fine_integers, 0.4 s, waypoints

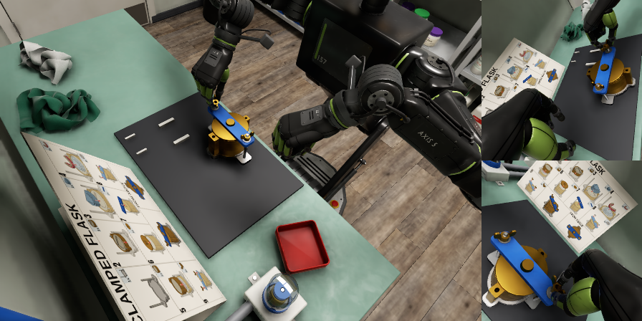R 448 -117 1029, 0 0 -100, 96 27 0, 1, tips 16 36 125, 16 61 126, 7 45 63, -10 43 56, -22 42 51. L 450 152 1096, 1 0 -100, -72 69 0, 20, tips 15 -22 124, 15 -71 126, 6 -43 74, -10 -41 66, -22 -39 60. Base. Camera 815 365 1618, -41 -40 -82, -76 64 7
44821,-11653,102925,-19010,-24990,39,146,1605,3648,12451,1562,6113,12596,681,4475,6313,-1002,4325,5632,-2169,4204,5101,44984,15237,109616,-12319,28844,-19,1994,1549,-2244,12448,1504,-7146,12568,599,-4329,7409,-1026,-4057,6621,-2165,-3865,5980,0,0,0

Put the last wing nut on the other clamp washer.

44779,-11691,102724,-19012,-24992,186,0,1705,4350,12250,1662,5413,12396,674,4477,6372,-1002,4225,5632,-2153,4149,5170,45000,15241,109616,-12322,28840,-8,1963,1599,-2262,12451,1489,-7088,12564,585,-4363,7413,-1035,-4033,6545,-2115,-3917,5942,-11,7,4
